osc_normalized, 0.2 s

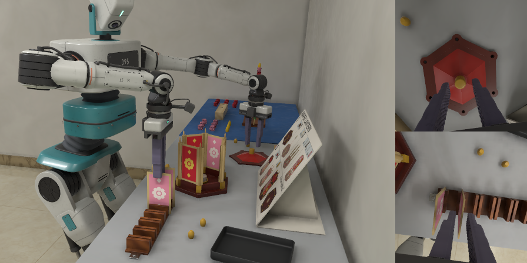R 418 -267 139, 0 0 -100, 18 -98 0, 20. L 563 331 73, 0 0 -100, 96 -27 0, 40. Base. Camera 869 -1168 559, -33 90 -28, 93 36 3

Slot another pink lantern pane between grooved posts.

[0.002, -0.001, -0.071, 0.000, 0.003, 0.000, 1.00, 0.000, 0.000, 0.000, 0.000, 0.000, 0.000, 0.37, 0.000, 0.000, 0.000]
